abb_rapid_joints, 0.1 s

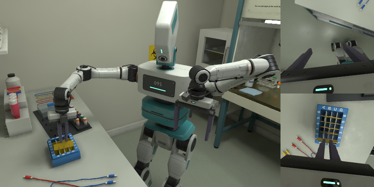R joints 96 44 -97 76 -90 86 -33, 571 -314 124, 8 -4 -100, -90 42 -9, 16. L joints -15 129 35 119 -50 85 -136, 342 278 280, 0 0 -100, 0 -100 0, 128. Torso joints 338. Base. Camera 1074 496 781, -76 -50 -41, -56 83 2
T_ROB_R: MoveAbsJ [96.3,44.5,-96.8,76.5,-89.5,85.9,-32.9], vmax, fine, tool0;
T_ROB_R: g_MoveTo 15.7;
T_ROB_L: MoveAbsJ [-14.7,128.5,35.4,119.3,-50.1,84.7,-135.6], vmax, fine, tool0;
T_ROB_L: g_MoveTo 128.0;
Set_torso [337.7];
Set_base [0.0,0.0,0.0];

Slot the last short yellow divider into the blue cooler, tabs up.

T_ROB_R: MoveAbsJ [95.4,44.2,-97.0,76.1,-89.8,85.2,-33.0], vmax, fine, tool0;
T_ROB_R: g_MoveTo 0.0;
T_ROB_L: MoveAbsJ [-14.6,128.5,35.4,119.3,-50.1,84.7,-135.5], vmax, fine, tool0;
